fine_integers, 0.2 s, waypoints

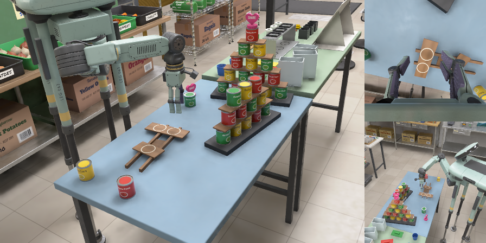R 522 208 139, 0 0 -100, 67 -74 0, 72. Base. Camera 1638 -418 769, -76 43 -48, 53 84 -8
52191,20818,13862,-29314,-11297,-54,7235,0,0,0

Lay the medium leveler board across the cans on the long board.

50443,19217,11505,-30147,-9084,31,7238,-7,5,0
